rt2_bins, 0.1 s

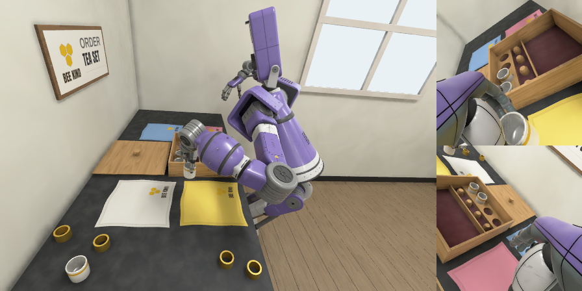R 365 -260 283, 0 0 -100, 53 85 0, 96, tips 15 -12 123, 21 106 124, 4 106 125, -13 107 122. L 255 378 168, 0 0 -100, -69 73 0, 43, tips 15 -16 124, 24 -73 125, 7 -74 125, -10 -42 57. Base. Camera -116 945 648, 36 -79 -49, -88 -46 10

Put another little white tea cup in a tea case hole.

0 128 128 128 128 128 128 0 128 128 128 128 128 128 128 128 128 128 128 128 140 116 128 128 128 119 180 128 128 128 128 128 128 128 128 128 128 128 128 128 128 128
